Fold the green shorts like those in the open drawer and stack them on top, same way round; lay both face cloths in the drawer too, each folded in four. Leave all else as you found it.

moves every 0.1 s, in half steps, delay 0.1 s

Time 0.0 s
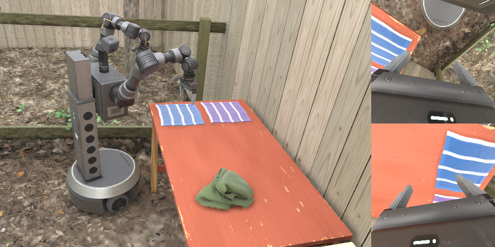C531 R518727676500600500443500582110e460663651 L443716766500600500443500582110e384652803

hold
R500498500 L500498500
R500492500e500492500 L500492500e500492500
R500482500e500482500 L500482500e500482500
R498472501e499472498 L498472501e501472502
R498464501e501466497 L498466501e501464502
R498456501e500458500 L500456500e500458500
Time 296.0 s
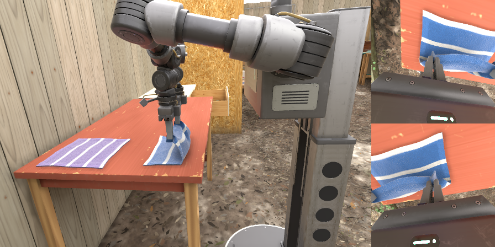C518 R486579491500600500512500599005e494476542 L481579447500600500513500599004e474481393

R447530506 L445530508
R449540506 L447538506
R451544504 L451544507
R458550505e485536483 L458548505
R463550504 L463552504
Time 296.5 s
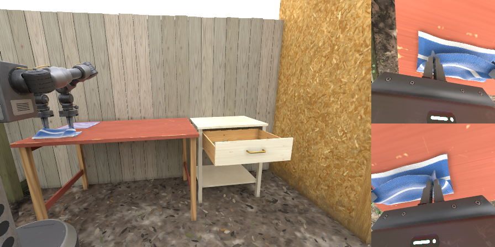C512 R275567544500600500599500514005e326464540 L232567538500600500599500514004e181469520

R496546528 L496548528
R497542520 L496542518
R499526508 L499524508e504514502
Le503502500
L500500500
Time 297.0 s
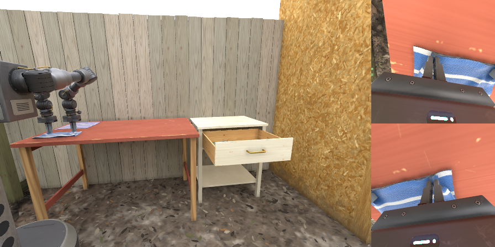C512 R274578551500600500599500514005e323472542 L231578544500600500599500514004e183477521

R500498500
hold
hold
hold
R500504500500502500500 L500506500500498500500
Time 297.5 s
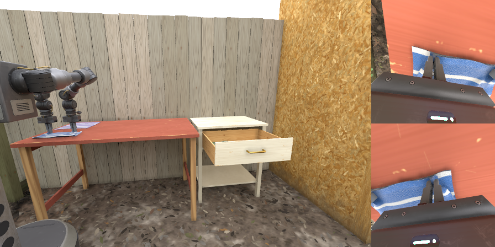C512 R274578551500600500599500514005e323472542 L231578545500600500599500514004e184476521

R503508500499502498514 L500510500499498498516
R508510501 L494510499
R514506502500500500532 L486506498500500500536
R520502503 L479502495
R521498502500500500510 L478500497500500500512
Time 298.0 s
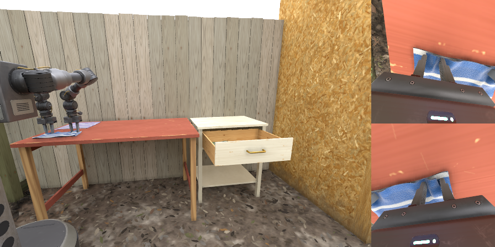C512 R276580551500600500599500513040e324473542 L229580544500600500599500515039e183477521

R518496501 L482496499
R510490503 L489490498
R502464506 L492464503
R496440508 L493440508
R496448505 L496448508
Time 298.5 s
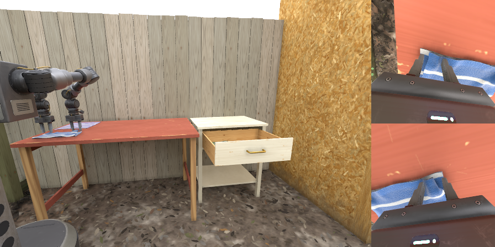C512 R279575552500600500599500513043e327471541 L226576545501600500599499515044e179475520

R498476501
L500498500
hold
hold
hold
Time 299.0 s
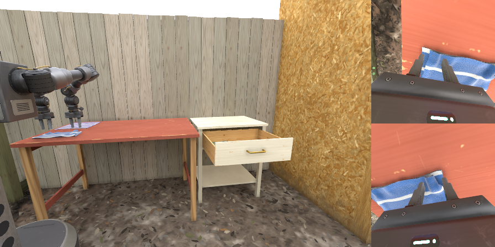C512 R278571553500600500599500513043e328466540 L225571545500600500599500515044e178471520

L500500497
R499500498 L500500497
hold
hold
hold
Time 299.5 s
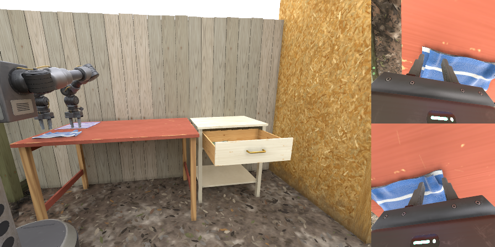C512 R278571553500600500599500513043e327466540 L225571545500600500599500515044e178471520

R489490533503500500496e484490499 L491490534501500502496
R478480568506500501500 L481480571504502502500
R469474593506498501500 L474472596506502501500
R469478593506498501500 L474476596506500501500
R469488593508500501500e455518503 L476486595508500501500
